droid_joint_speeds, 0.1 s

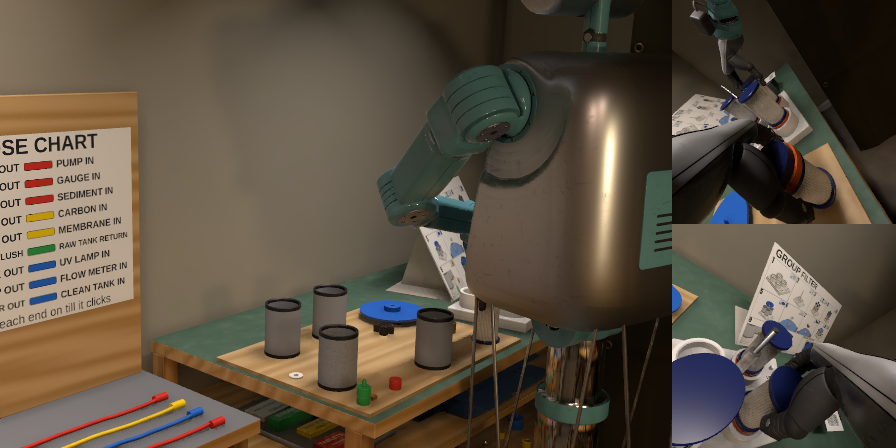R joints 23 55 -37 93 29 -54 48, 489 -407 154, 1 -1 -100, 97 -26 2, 52, tips 15 13 124, 24 80 125, 7 80 126. L joints 54 -6 -94 66 39 -42 27, 384 -168 104, 0 1 -100, -51 86 1, 77, tips 15 0 124, 24 -92 126, 7 -92 126. Torso joints 488. Base. Camera -934 1183 658, 80 -56 -21, -57 -82 3

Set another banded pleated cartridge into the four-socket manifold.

[0.00, 0.00, 0.00, 0.00, 0.00, 0.00, 0.00, 0.26, 0.000, -0.034, 0.000, 0.001, 0.047, 0.000, 0.000, 0.047, -0.009, 0.00, 0.00, 0.00, 0.00, 0.00, 0.00, 0.00, 0.20, 0.000, 0.000, 0.000, 0.000, 0.000, 0.000, 0.000, 0.000, 0.000, 0.000, 0.000, 0.000, 0.00]
